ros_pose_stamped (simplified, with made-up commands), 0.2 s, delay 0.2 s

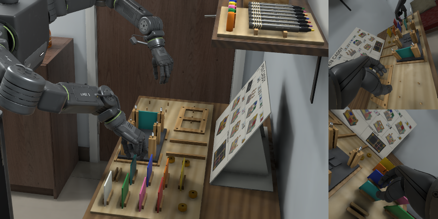R 492 -200 92, 0 0 -100, 100 0 0, 15, tips 13 25 104, 20 53 106, 6 54 105, -8 34 55, -18 33 50. L 503 235 161, 0 0 -100, -63 77 0, 32, tips 13 -17 104, 20 -61 105, 5 -62 106, -9 -34 55, -18 -32 50. Base. Camera 726 -1442 868, -11 89 -44, 99 14 4
right_pose: {position: {x: 0.4918, y: -0.1997, z: 0.0918}, orientation: {x: -0.708, y: -0.706, z: 0.002, w: 0.000}}
right_gripper: {position: 0.0155}
right_thumb: {thumb_x: 0.0125, thumb_y: 0.0251, thumb_z: 0.1045}
right_index: {index_x: 0.0205, index_y: 0.0528, index_z: 0.1057}
right_middle: {middle_x: 0.0057, middle_y: 0.0537, middle_z: 0.1053}
right_ring: {ring_x: -0.0083, ring_y: 0.0337, ring_z: 0.0551}
right_little: {little_x: -0.0178, little_y: 0.0330, little_z: 0.0499}
left_pose: {position: {x: 0.5032, y: 0.2348, z: 0.1610}, orientation: {x: 0.337, y: -0.941, z: 0.000, w: 0.000}}
left_gripper: {position: 0.0322}
left_thumb: {thumb_x: 0.0126, thumb_y: -0.0167, thumb_z: 0.1043}
left_index: {index_x: 0.0200, index_y: -0.0614, index_z: 0.1051}
left_middle: {middle_x: 0.0054, middle_y: -0.0616, middle_z: 0.1057}
left_ring: {ring_x: -0.0087, ring_y: -0.0339, ring_z: 0.0555}
left_little: {little_x: -0.0183, little_y: -0.0324, little_z: 0.0497}
base: {forward: 0.0000, left: 0.0000, turn_left: 0.000}

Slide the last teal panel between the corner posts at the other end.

right_pose: {position: {x: 0.4912, y: -0.1997, z: 0.0658}, orientation: {x: -0.711, y: -0.703, z: -0.004, w: -0.001}}
right_gripper: {position: 0.0000}
right_thumb: {thumb_x: 0.0126, thumb_y: 0.0324, thumb_z: 0.1045}
right_index: {index_x: 0.0200, index_y: 0.0424, index_z: 0.1058}
right_middle: {middle_x: 0.0058, middle_y: 0.0454, middle_z: 0.1053}
right_ring: {ring_x: -0.0084, ring_y: 0.0335, ring_z: 0.0552}
right_little: {little_x: -0.0174, little_y: 0.0333, little_z: 0.0493}
left_pose: {position: {x: 0.5034, y: 0.2348, z: 0.1609}, orientation: {x: 0.337, y: -0.941, z: 0.000, w: 0.000}}
left_thumb: {thumb_x: 0.0123, thumb_y: -0.0162, thumb_z: 0.1043}
left_index: {index_x: 0.0200, index_y: -0.0606, index_z: 0.1051}
left_middle: {middle_x: 0.0054, middle_y: -0.0617, middle_z: 0.1057}
left_ring: {ring_x: -0.0088, ring_y: -0.0336, ring_z: 0.0548}
left_little: {little_x: -0.0180, little_y: -0.0328, little_z: 0.0494}
base: {forward: -0.0002, left: -0.0003, turn_left: 0.000}
